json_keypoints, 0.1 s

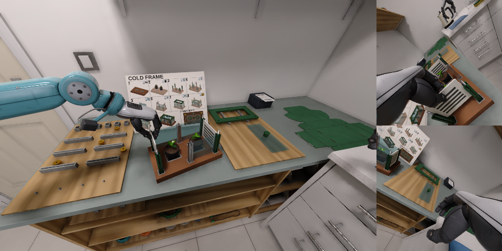R 425 -427 1051, 0 0 -100, 100 6 0, 46, tips 15 16 124, 24 77 125, 6 77 125. L 508 167 982, 7 -8 -99, -50 86 -11, 0, tips 15 -41 124, 24 -55 125, 6 -54 125. Base. Head 6 37. Camera 200 9 1270, 79 8 -61, 10 -99 0
{"right": {"points": [424.8, -427.3, 1171.4, 392.2, -429.5, 1051.3, 458.1, -425.3, 1051.5], "thumb": [15.0, 16.4, 124.3], "index": [23.8, 77.3, 125.4], "middle": [6.5, 77.5, 125.3]}, "left": {"points": [499.6, 177.1, 1101.1, 503.3, 175.8, 980.7, 513.2, 158.6, 982.9], "thumb": [14.6, -41.3, 124.1], "index": [23.7, -54.6, 125.1], "middle": [5.6, -54.3, 124.9]}, "base": [0.0, 0.0, 0.000], "head": [0.101, 0.650]}

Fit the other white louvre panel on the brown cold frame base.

{"right": {"points": [424.8, -427.4, 1171.3, 392.2, -429.6, 1051.2, 458.0, -425.3, 1051.4], "thumb": [15.2, 16.3, 124.3], "index": [23.7, 76.7, 125.3], "middle": [6.5, 77.7, 125.3]}, "left": {"points": [499.4, 177.1, 1069.4, 503.1, 175.8, 949.0, 513.0, 158.6, 951.2], "thumb": [15.9, -55.4, 118.9], "index": [22.0, -48.2, 122.4], "middle": [5.3, -46.4, 120.9]}, "head": [0.103, 0.650]}
